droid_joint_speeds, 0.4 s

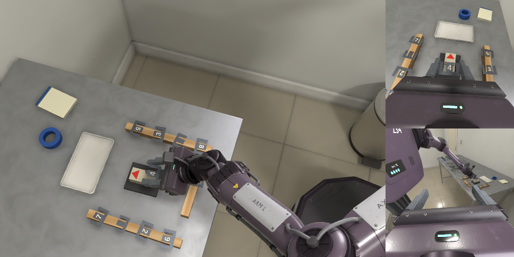R joints 33 71 -28 126 -50 53 -127, 340 -83 411, -27 94 -22, 96 29 5, 110. L joints -8 79 -32 89 0 -38 -72, 478 619 80, 58 54 -61, 68 -73 0, 47. Torso joints 890. Camera 130 712 1043, 36 -24 -90, -58 -81 -1

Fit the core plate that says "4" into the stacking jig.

[0.00, 0.00, 0.00, 0.00, 0.00, 0.00, 0.00, 0.00, 0.02, -0.05, -0.05, -0.08, 0.09, 0.14, -0.13, 0.66, 0.000]
